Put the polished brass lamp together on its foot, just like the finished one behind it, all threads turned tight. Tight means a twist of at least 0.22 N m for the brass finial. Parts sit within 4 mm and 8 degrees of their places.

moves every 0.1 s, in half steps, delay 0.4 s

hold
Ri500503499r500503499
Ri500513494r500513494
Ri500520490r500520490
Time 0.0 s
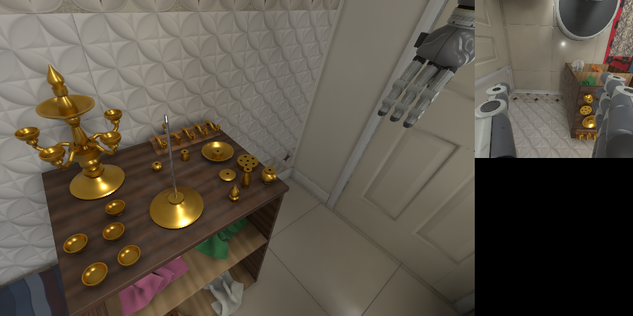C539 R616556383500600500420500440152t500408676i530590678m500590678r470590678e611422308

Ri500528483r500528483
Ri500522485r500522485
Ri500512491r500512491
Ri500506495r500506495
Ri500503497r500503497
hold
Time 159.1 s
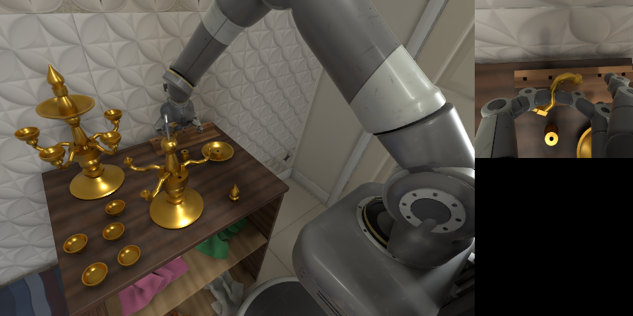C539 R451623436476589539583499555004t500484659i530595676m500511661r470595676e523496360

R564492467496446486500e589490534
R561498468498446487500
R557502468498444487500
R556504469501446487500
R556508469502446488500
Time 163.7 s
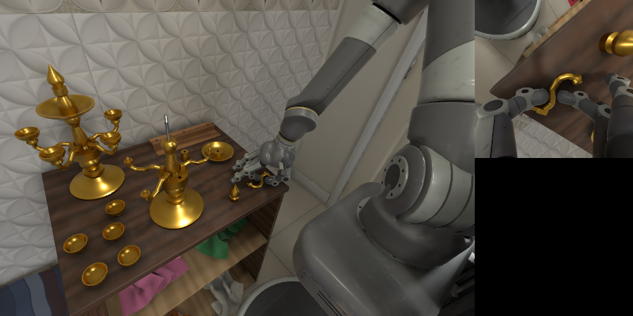C539 R532639391476597505403476505016t500478659i530601674m500518661r470601674e590484372

Rr500507494
R500498500
Ri500501499
R500498500
hold
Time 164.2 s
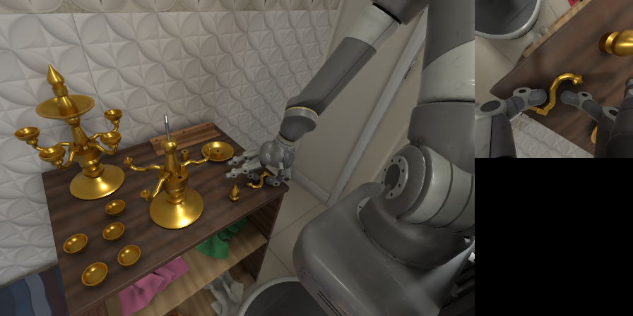C539 R532639391476597505403476505022t500476657i530623659m500522660r470621660e590484372

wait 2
R500484500501508494500
R501468498502518488500
R501462494503530483500
R500464491503538479500
R493472484503542479500
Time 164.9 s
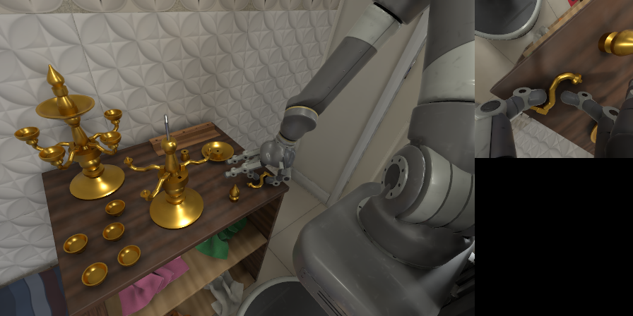C539 R532639391476597505403476505022t500476658i530625657m500522660r470624657e591483372

R486484476500542479500
R487500479498532483500
R490512490498522487500
R496512495499512493500
hold
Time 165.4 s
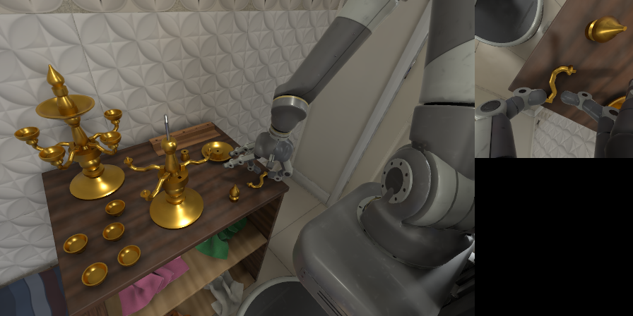C539 R532630389494599512406491533022t500476658i530625657m500522660r470625657e578474361

hold
hold
R500518504
R502532505500498500500
R502536505
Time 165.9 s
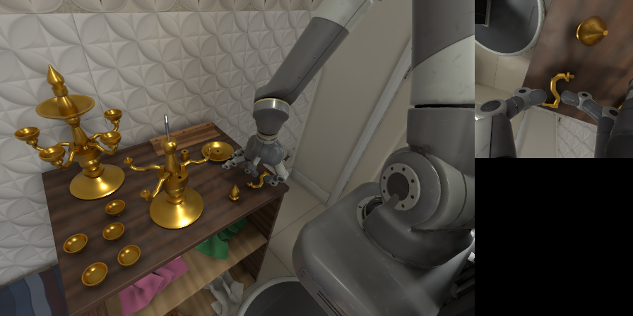C539 R530631386506599511414500550022t500476658i530625657m500522660r470625657e570476362

R503530504
R502522501
R502512501
R500506500
hold
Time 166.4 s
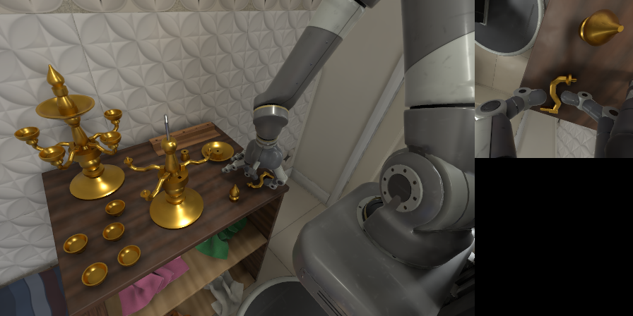C539 R531637387506599511413500549022t500476658i530625657m500522660r470625657e567479366

hold
hold
Rt500505500m500495500
hold
Rm500495500
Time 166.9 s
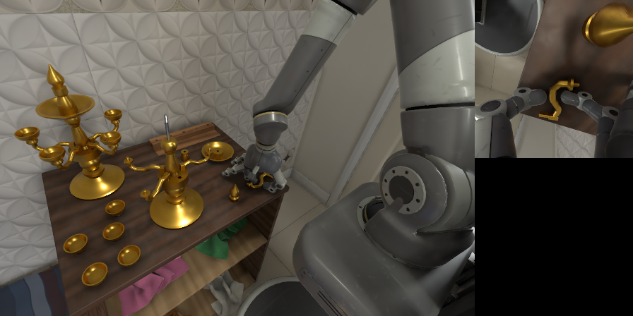C539 R531640387506599511413500549022t500476658i530625657m500522660r470625657e565481368

Rt500503500m500495500
Rt500503500m500495500
Rt500503500m500495500
Rt500504500m500495500
Rt500504500m500495500
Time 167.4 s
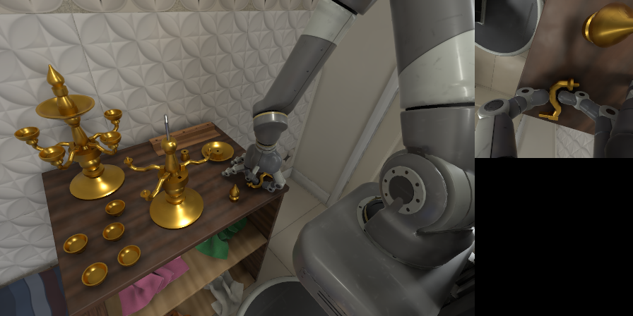C539 R531640387506599511413500549013t500480658i530625657m500517660r470625657e565481368

Rt500500499m500499499
Rt500501498i500497503m500497497r500497503
Rt500502498i500493506m500495497r500493506
Ri500493506
Ri500492506r500492506
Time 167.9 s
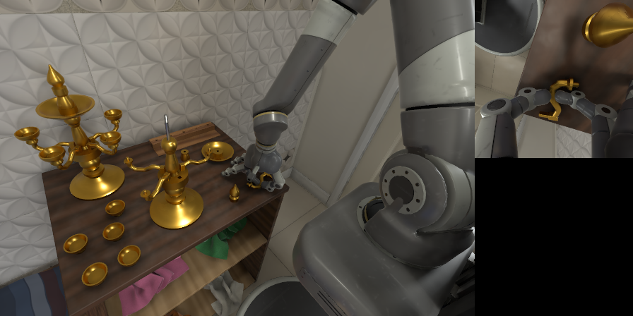C539 R531640387506599511413500549005t500483659i530625657m500512661r470625657e565481368

Rt500503498i500492506r500492506
Ri500492506r500492506
Ri500492506r500492505
Ri500492506r500493505
hold
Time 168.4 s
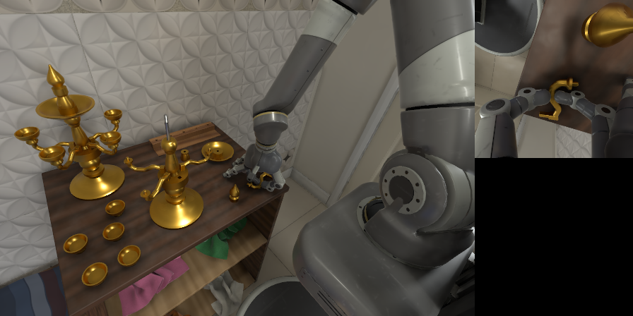C539 R531640387506599511413500549005t500483658i530618663m500511660r470616664e565481368

Ri500492506r500495503
R503502499i500493505r500499501
Ri500495504
hold
Ri500496503r500504497
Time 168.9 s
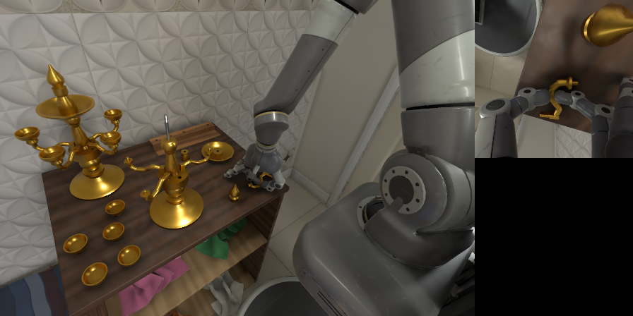C539 R531640387505599511413499549005t500483658i530615665m500511660r470607671e565481368

hold
hold
Rt500507497i500497502m500490495r500501499
Rt500511494m500483490r500498501
Rr500497502
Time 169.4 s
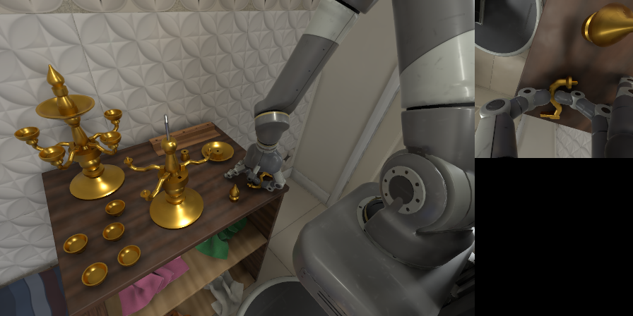C539 R531640387505599511413499549005t500483658i530615665m500511660r470608670e565480368

Rt500512493i500497502m500481488r500496503
Rt500513493m500480488r500496502
Rt500514492i500496503m500480487r500498501
Rm500479487r500499500
Ri500496503m500478485r500496502
hold
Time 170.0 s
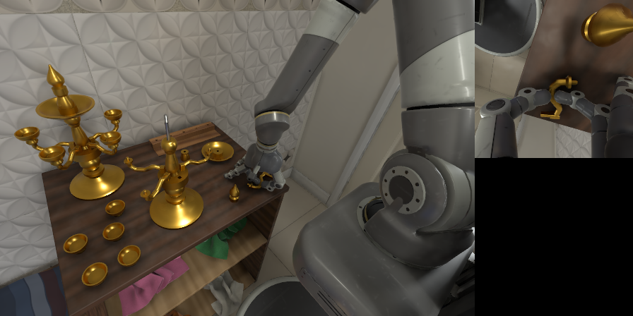C539 R531640387505599511413498549004t500483658i530614666m500511660r470608670e565480368

R500496500t500515491i500495503r500494503
R503488499
R501484498i500496503r500495502
R500482500r500496502
R499482502
R499482502
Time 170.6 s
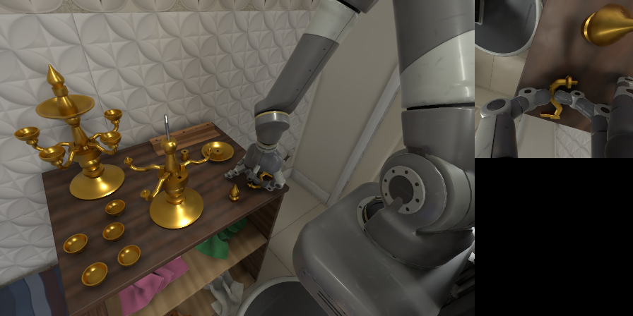C539 R531639387505599511413498549004t500484658i530612667m500511661r470602673e565480367

R500482500
R500482500
R500488500
hold
hold
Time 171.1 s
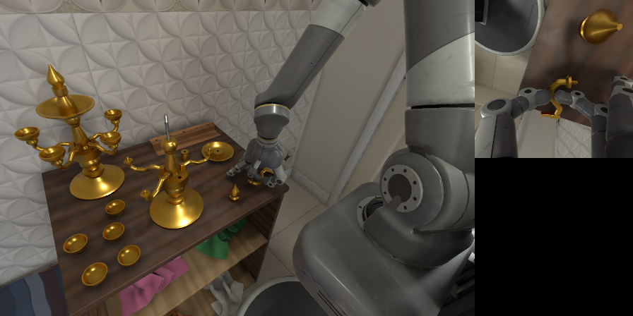C539 R531634387506599511413500549004t500484659i530608671m500511661r470596676e568477364

hold
R489484512503482504500
R475468525502464508500
R468458533503454511500
R466454536503450511500
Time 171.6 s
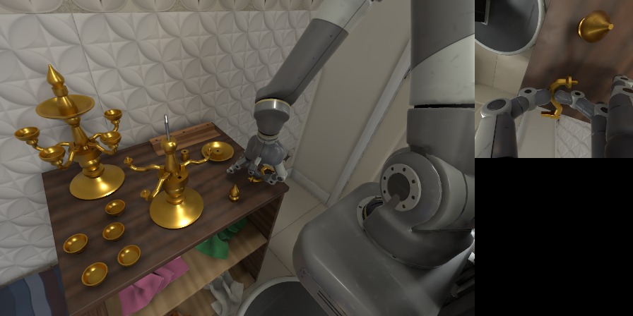C539 R531632387506599511413500549004t500484659i530608670m500511661r470596676e570476363

R463454537502448513500e564502504
R462454539501448514500
R464454540499448513500
R463452537497448514500
R465452531494450515500
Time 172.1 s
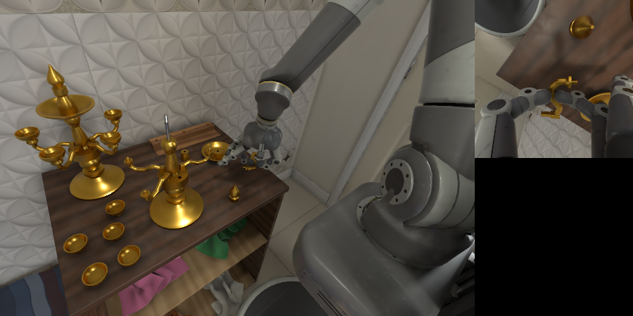C539 R523622395494599513401492514004t500484659i530608670m500511661r470596676e578474360

R467450523490452517500
R471450507485460519500
R475452491478468520500
R482456474476476519500
R489462462474484518500
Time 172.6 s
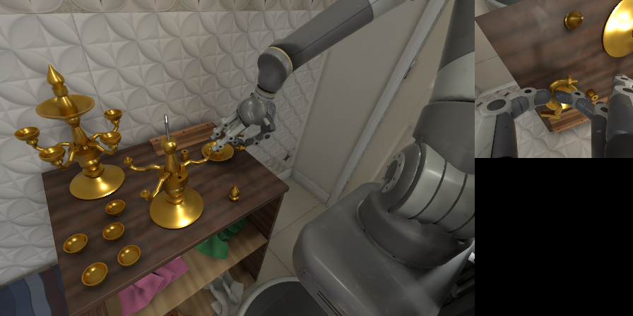C539 R513609404476597503408478467004t500484659i530608670m500511661r470596676e598480366

R492466452472488517500e549554523
R495468447471492516500
R498468446471492516500
R496468445471492516500
R496470445472492517500
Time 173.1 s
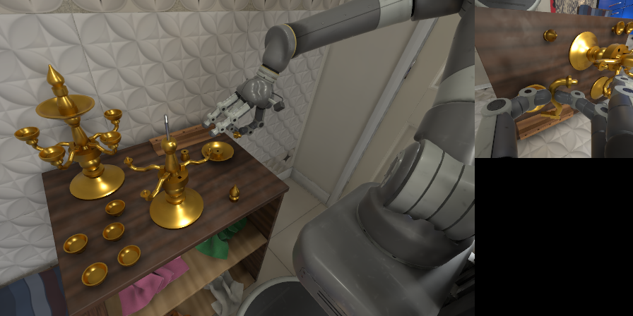C539 R507596397462589476424455453004t500484659i530608670m500511661r470596676e615495375

R495470447472490517500
R496468445474488518500
R494470444474488518500
R494472446474490518500
R492476449476492519500
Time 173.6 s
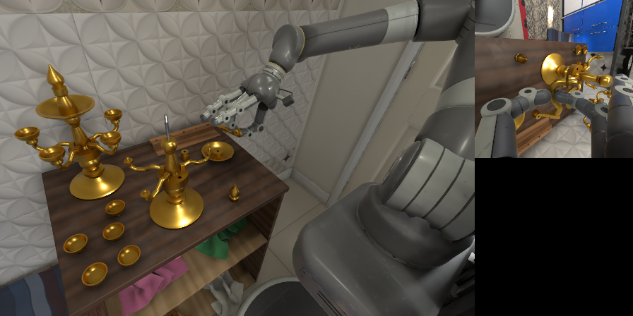C539 R506587382452573452437433461004t500484659i530608670m500511661r470596676e626507379

R486486451478494520500
R480496454479496518500
R474508460481500517500
R471518466484502516500
R467524468487504516500
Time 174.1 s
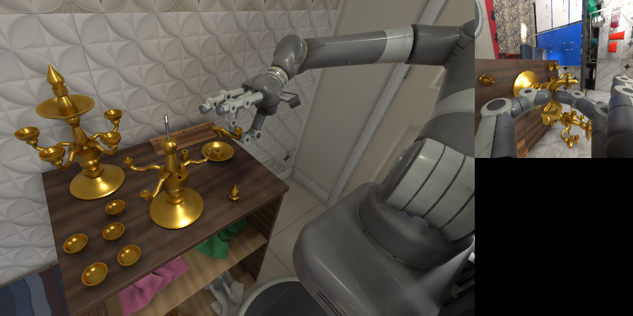C539 R504579367446551433453416473004t500484659i530608670m500511661r470596676e633522383

R465528472487508516500
R465530472489508516500
R465530472491508516500
R465530473493508517500
R466530474493508517500
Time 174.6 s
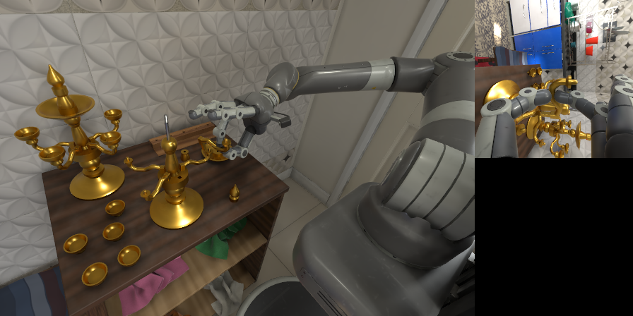C539 R496582357439531427467407487004t500484659i530608670m500511661r470596676e633540388

R470530476494508515500
R473528478498506512500
R484528487
R496526495499502502500
R500514500
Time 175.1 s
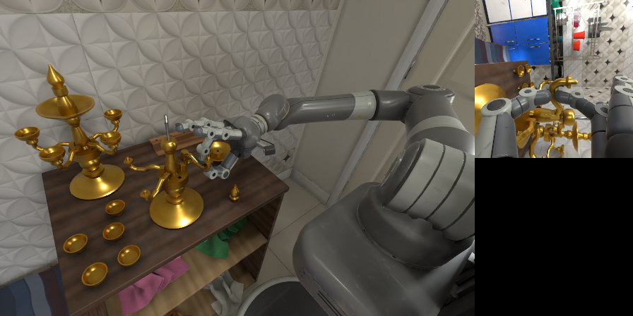C539 R486590350431515429481402498004t500484659i530608670m500511661r470596676e631561391

hold
hold
R501506498
R503512499500498500500
R502512501
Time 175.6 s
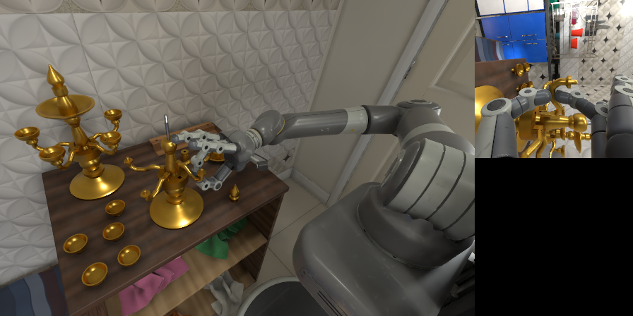C539 R483596347429511431486401499004t500484659i530608670m500511661r470596676e629571391

R500510500
R500510500
R500512500
R500512500
R500510500
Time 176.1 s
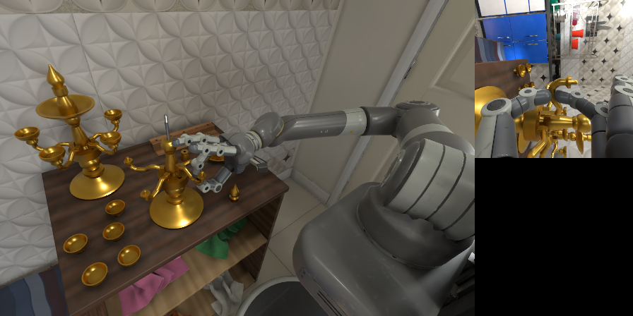C539 R483598347429511430486401499004t500484659i530608670m500511661r470596676e629572391

hold
hold
hold
R500504500
R500508500498500499500
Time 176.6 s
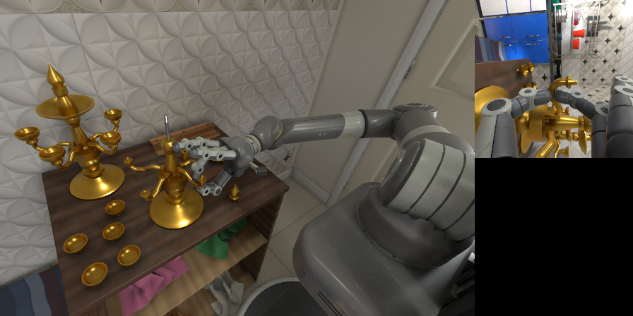C539 R483601347429511430486401499004t500484659i530608670m500511661r470596676e629574391

R499510502
R499508502499498497500
R501508503
R499510502
R499506502
hold
